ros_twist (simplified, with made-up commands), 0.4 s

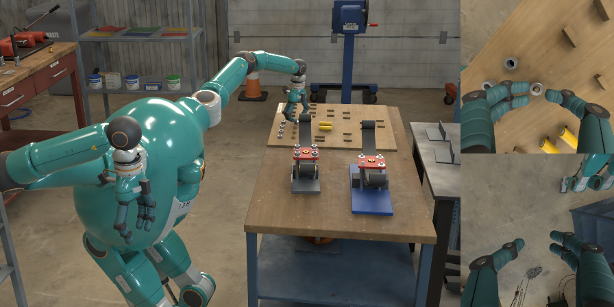R 267 -460 233, 0 0 -100, 0 100 0, 40, tips 0 -29 145, 12 28 146, -12 28 146. L 218 811 29, -2 1 -100, 50 87 0, 21, tips 0 20 130, 12 -19 131, -12 -19 131. Base. Camera 917 -1311 886, -40 82 -41, 91 42 -4

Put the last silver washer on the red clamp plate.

right_twist: {linear: {x: 0.000, y: 0.000, z: 0.000}, angular: {x: 0.00, y: 0.00, z: 0.00}}
right_gripper: {position: 0.041}
right_thumb: {thumb_x: 0.000, thumb_y: 0.000, thumb_z: 0.000}
right_index: {index_x: 0.000, index_y: 0.000, index_z: 0.000}
right_middle: {middle_x: 0.000, middle_y: 0.000, middle_z: 0.000}
left_twist: {linear: {x: 0.001, y: 0.000, z: -0.015}, angular: {x: 0.00, y: 0.00, z: 0.00}}
left_gripper: {position: 0.021}
left_thumb: {thumb_x: 0.000, thumb_y: 0.000, thumb_z: 0.000}
left_index: {index_x: 0.000, index_y: 0.000, index_z: 0.000}
left_middle: {middle_x: 0.000, middle_y: 0.000, middle_z: 0.000}
cmd_vel: {linear: {x: 0.000, y: 0.000}, angular: {z: 0.000}}
